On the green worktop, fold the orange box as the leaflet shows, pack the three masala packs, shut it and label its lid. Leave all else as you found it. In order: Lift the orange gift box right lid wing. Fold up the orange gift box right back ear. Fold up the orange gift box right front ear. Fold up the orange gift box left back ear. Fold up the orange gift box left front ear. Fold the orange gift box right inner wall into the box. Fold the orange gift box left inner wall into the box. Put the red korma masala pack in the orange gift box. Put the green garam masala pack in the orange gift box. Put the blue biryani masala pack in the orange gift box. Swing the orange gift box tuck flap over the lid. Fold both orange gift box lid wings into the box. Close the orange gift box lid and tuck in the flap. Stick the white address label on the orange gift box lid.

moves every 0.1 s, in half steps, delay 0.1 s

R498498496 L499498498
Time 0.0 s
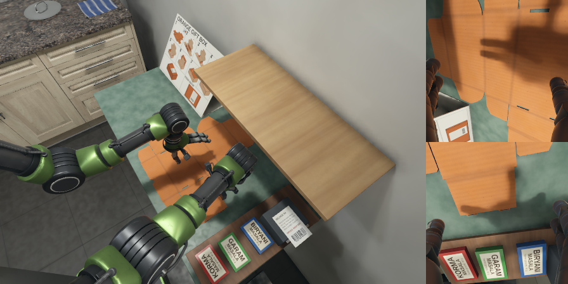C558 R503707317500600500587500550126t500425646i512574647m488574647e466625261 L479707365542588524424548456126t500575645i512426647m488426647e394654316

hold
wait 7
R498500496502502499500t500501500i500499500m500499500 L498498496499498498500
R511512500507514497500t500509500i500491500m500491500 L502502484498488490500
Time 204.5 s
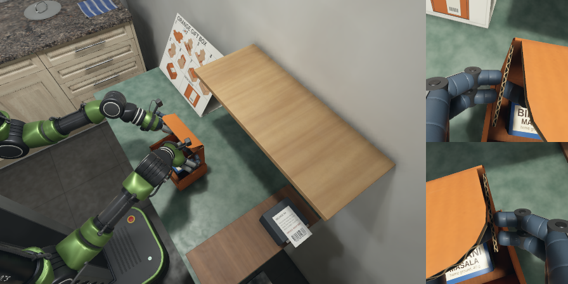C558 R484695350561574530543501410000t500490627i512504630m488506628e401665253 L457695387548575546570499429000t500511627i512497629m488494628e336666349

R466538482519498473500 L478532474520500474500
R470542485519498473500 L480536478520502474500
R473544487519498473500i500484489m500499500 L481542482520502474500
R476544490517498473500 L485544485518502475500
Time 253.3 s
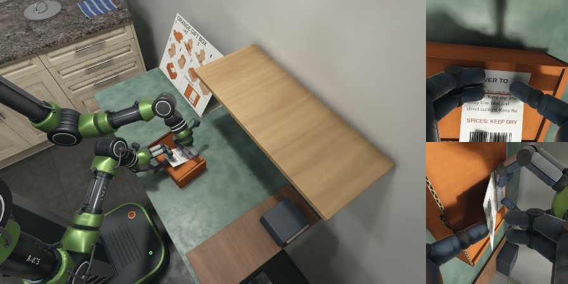C558 R459705356580547538535413534016t500483629i512516631m488516631e406674256 L474713368506600501567496426025t500522629i512479631m488479630e375670364

Lt500503502
R494500496
R493498494 Lm500497503
R493498494t500501499
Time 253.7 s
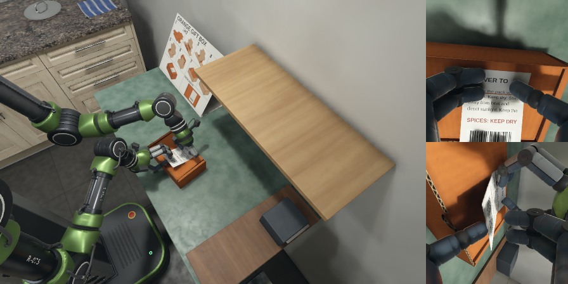C558 R459706355580547538535413534017t500482630i512516631m488516631e406674256 L474713368506600501567496426025t500522629i512479631m488479630e375670364

R491498493
R489500489t500502498
R486500487 Li500497501
R482498484t500503497 Lm500496503
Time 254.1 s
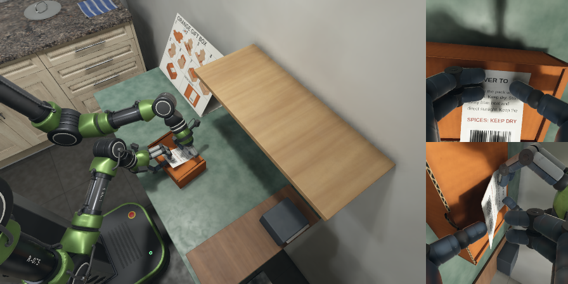C558 R458706355580547538535413534019t500480631i512516631m488516631e406674255 L474713368506600501567496426026t500522629i512479631m488480630e375670364

R477498481t500503498 Lt500502502
R479500481t500501500
R481502482t500500501 Li500499500
R486502488t500499501
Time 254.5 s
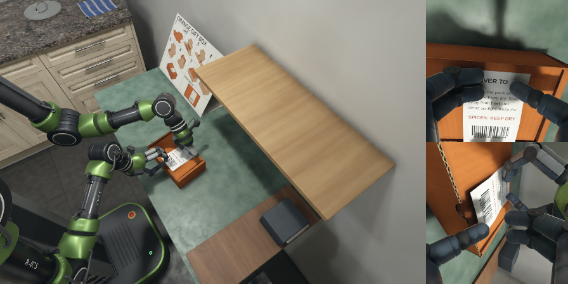C558 R455706352580547538535413534016t500483629i512516631m488516631e406673251 L474713368507600501567496426027t500522630i512478631m488479631e375670364

hold
Li500500501
Li500501500
hold
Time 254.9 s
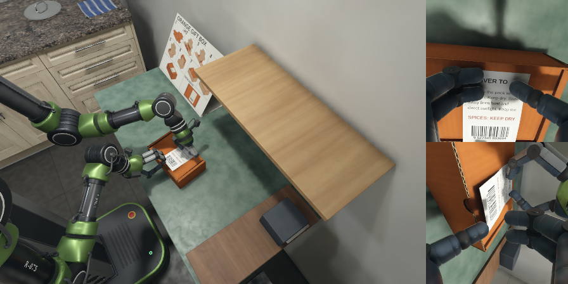C558 R453706350580547538535413534017t500482630i512516631m488516631e407673250 L474713368506600501567496426027t500522630i512478631m488479631e375670364

R500496494501500497500 Li500502500
R494482466506500493500
R492466434511500489500 L495510498i500501500
R505450415511500489500 L488510492m500496502
R527436415507500491500 L478508483
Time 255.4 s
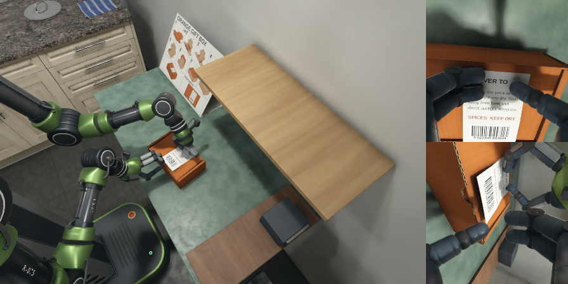C558 R452703345581544539533411532017t500482630i512516631m488516631e407672243 L474713368507600500567496426026t500522630i512479631m488479631e375670364

R546428418504500494500 L470508476
R551430426502500495500 L468508475m500497502
R537450448 L468508475m500498502
L468508476
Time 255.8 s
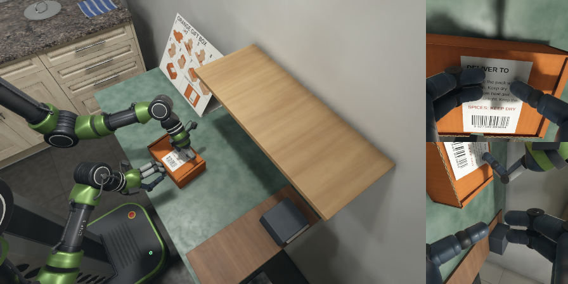C558 R459692331582539541529409529017t500482630i512516631m488516631e400667230 L471713365507600501567496426027t500523630i512479631m488478631e371671363

L468508476
L469508478t500501500m500499501
L468508476
L470508476
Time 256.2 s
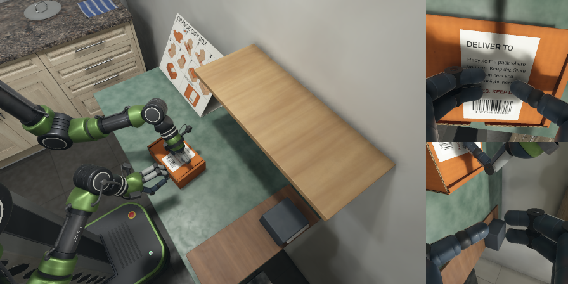C558 R462689328583538541528408528017t500482630i512516631m488516631e397665228 L466713361507600501567496426028t500523630i512479631m488478631e366672361

L469506474m500499501
L470506476t500500501m500500502
L468504476
L471504478t500499500
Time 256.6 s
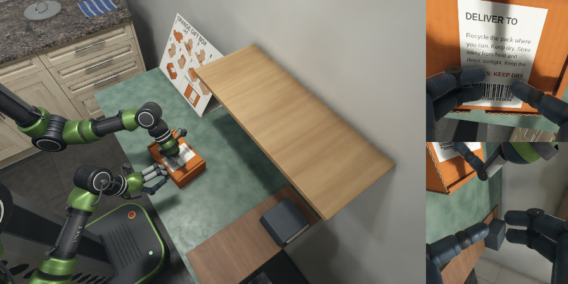C558 R462689328583538541528408528017t500482630i512516631m488516631e397665228 L462714357506600501567496426027t500523630i512479631m488478631e362673360

L478504483m500499501
L488502492
L494486496
L493468503
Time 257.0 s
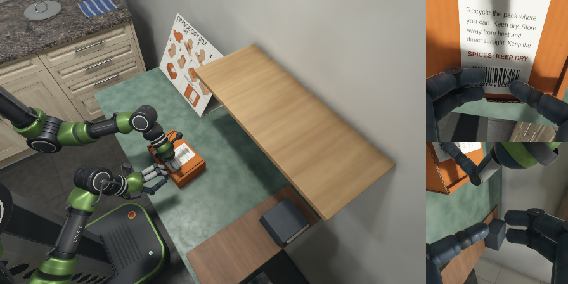C558 R462689328583538541528408528017t500482630i512516631m488516631e397666228 L458714354506600501567496426026t500522630i512479631m488480631e358674359

L484454529500500496500m500499500
L471448560501500493500m500500499
L460448580501500491500m500501499
L459448587501500491500
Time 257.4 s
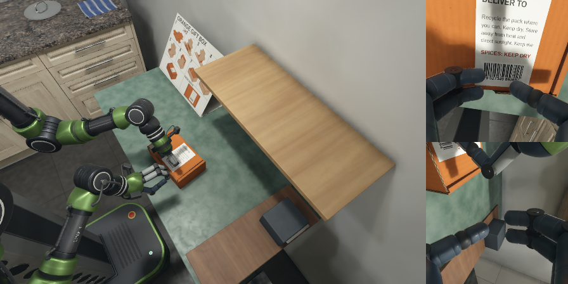C558 R462689328583538541528408528017t500482630i512516631m488516631e397666228 L456707358508600501567495426026t500522630i512479631m488478632e357674360

L457448588501500493500
L459448587501500493500
L459448587501502493500
L461452584501502493500
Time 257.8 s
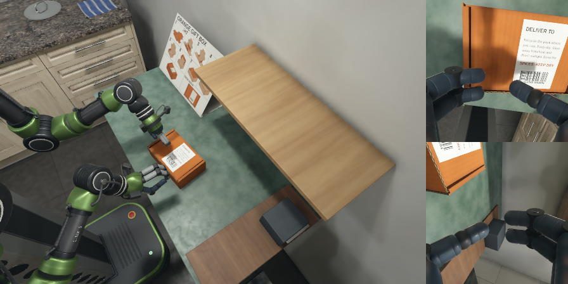C558 R462689328583538541528408528017t500482630i512516631m488516631e397665228 L449698373514599501567492426026t500522630i512479631m488479631e353675361

L472466557502500495500
hold
hold
L498500501
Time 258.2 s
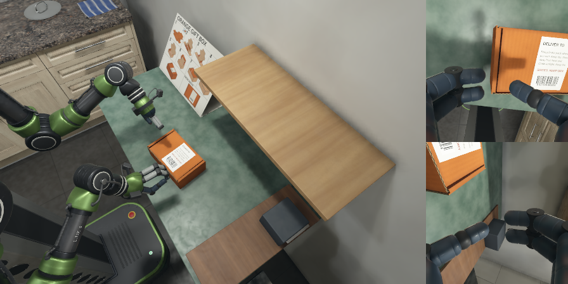C558 R462689328583538541528408528017t500482630i512516631m488516631e397665228 L444692385518598501566489426026t500522630i512479631m488479631e352675362

hold
hold
hold
hold
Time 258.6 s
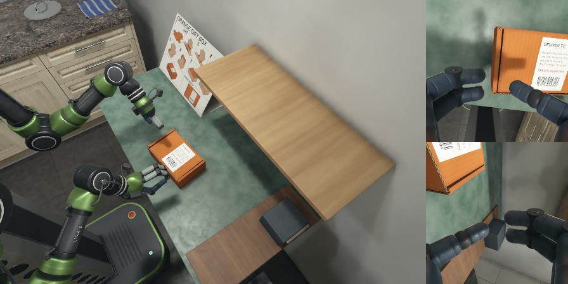C558 R462689328583538541528408528017t500482630i512516631m488516631e397665228 L444692385517598502566490426026t500522630i512479631m488479631e353675362

hold
hold
hold
hold
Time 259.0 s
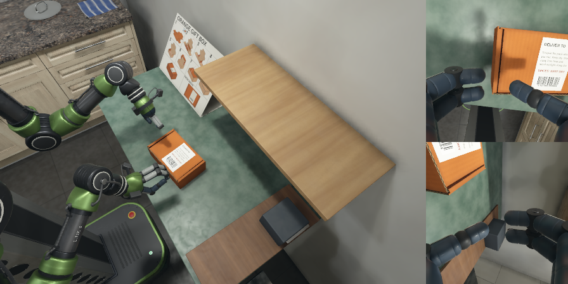C558 R462689328583538541528408528017t500482630i512516631m488516631e397665228 L444692385517599502566490426026t500522630i512479631m488479631e353675362

hold
